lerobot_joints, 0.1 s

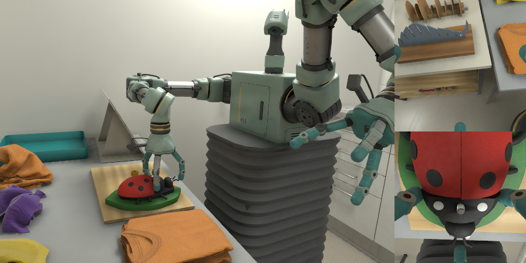R joints 91 17 -93 108 -122 105 1, 426 -14 68, -1 1 -100, -55 -84 0, 102, tips 0 -56 147, 47 30 147, -56 32 146. L joints 150 13 94 135 -63 -97 -10, 309 499 269, 79 -2 -62, 18 -95 26, 142, tips 0 82 147, 71 -41 147, -71 -41 147. Torso joints 288. Base. Camera 761 832 444, -46 -85 -24, -88 47 3
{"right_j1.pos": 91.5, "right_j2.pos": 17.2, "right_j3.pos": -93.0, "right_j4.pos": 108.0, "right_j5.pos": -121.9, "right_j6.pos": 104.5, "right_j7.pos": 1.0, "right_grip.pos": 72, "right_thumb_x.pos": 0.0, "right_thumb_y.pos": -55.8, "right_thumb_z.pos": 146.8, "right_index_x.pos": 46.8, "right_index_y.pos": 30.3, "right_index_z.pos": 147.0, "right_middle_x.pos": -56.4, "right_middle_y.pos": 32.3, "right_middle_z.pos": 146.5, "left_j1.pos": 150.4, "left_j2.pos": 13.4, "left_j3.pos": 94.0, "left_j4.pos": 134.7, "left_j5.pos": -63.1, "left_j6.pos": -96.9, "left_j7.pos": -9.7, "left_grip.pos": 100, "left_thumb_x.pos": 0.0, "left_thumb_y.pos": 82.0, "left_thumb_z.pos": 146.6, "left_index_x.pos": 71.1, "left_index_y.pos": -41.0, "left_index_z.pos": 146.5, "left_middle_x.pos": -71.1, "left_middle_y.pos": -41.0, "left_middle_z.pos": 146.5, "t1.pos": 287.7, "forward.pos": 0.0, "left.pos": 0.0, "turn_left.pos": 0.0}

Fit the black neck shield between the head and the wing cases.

{"right_j1.pos": 91.3, "right_j2.pos": 17.3, "right_j3.pos": -93.0, "right_j4.pos": 108.2, "right_j5.pos": -122.0, "right_j6.pos": 104.4, "right_j7.pos": 1.2, "right_grip.pos": 73, "right_thumb_x.pos": 0.0, "right_thumb_y.pos": -58.0, "right_thumb_z.pos": 146.8, "right_index_x.pos": 47.8, "right_index_y.pos": 31.4, "right_index_z.pos": 147.0, "right_middle_x.pos": -57.1, "right_middle_y.pos": 32.6, "right_middle_z.pos": 147.1, "left_j1.pos": 150.4, "left_j2.pos": 13.3, "left_j3.pos": 94.0, "left_j4.pos": 134.7, "left_j5.pos": -63.1, "left_j6.pos": -96.9, "left_j7.pos": -9.7, "left_grip.pos": 100, "left_thumb_x.pos": 0.0, "left_thumb_y.pos": 82.0, "left_thumb_z.pos": 146.6, "left_index_x.pos": 71.1, "left_index_y.pos": -41.0, "left_index_z.pos": 146.5, "left_middle_x.pos": -71.1, "left_middle_y.pos": -41.0, "left_middle_z.pos": 146.5, "t1.pos": 287.7, "forward.pos": 0.0, "left.pos": -0.1, "turn_left.pos": 0.0}
